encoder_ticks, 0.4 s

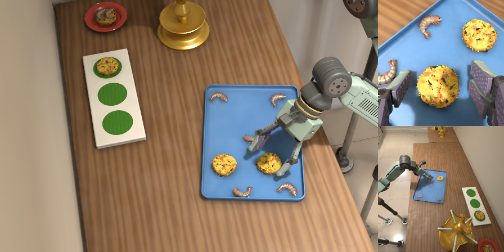R joints -120 49 65 138 -55 -100 149, 511 353 858, 54 28 -80, 58 -81 10, 74. Torso joints 616. Base. Camera 695 1163 2106, 0 -59 -81, -100 5 -4
684,2606,2793,3620,1417,907,3741,74,616,0,0,2048

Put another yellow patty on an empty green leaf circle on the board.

677,2585,2805,3619,1437,908,3758,52,617,0,0,2048
